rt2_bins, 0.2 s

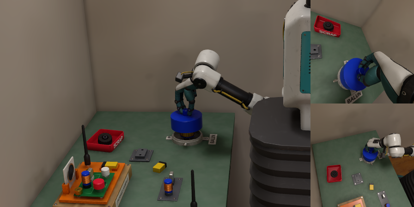R 404 -341 110, 0 0 -100, 76 -65 0, 16, tips 14 30 124, 24 62 125, 6 61 125, -10 43 56, -22 42 51. Base. Camera 65 1303 827, 24 -89 -38, -97 -24 -6

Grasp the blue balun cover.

0 128 128 112 128 128 128 251 128 128 128 128 128 128 128 128 128 128 128 128 128 128 128 128 128 128
